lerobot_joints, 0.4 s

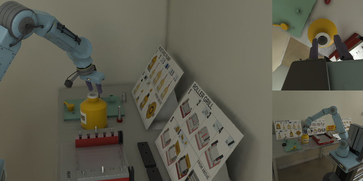R joints 71 30 24 100 -28 41 -4, 403 -447 190, 22 -22 -95, -71 -71 0, 40. Torso joints 532. Base. Camera -1010 -370 784, 90 -17 -39, -18 -98 1
{"j1.pos": 70.8, "j2.pos": 30.0, "j3.pos": 24.4, "j4.pos": 100.1, "j5.pos": -28.3, "j6.pos": 40.7, "j7.pos": -3.6, "grip.pos": 55, "t1.pos": 532.0, "forward.pos": 0.0, "left.pos": 0.0, "turn_left.pos": 0.0}

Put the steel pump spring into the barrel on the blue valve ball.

{"j1.pos": 64.2, "j2.pos": 37.8, "j3.pos": 21.4, "j4.pos": 89.0, "j5.pos": -31.0, "j6.pos": 37.3, "j7.pos": 1.4, "grip.pos": 55, "t1.pos": 532.3, "forward.pos": -0.1, "left.pos": 0.0, "turn_left.pos": 0.0}
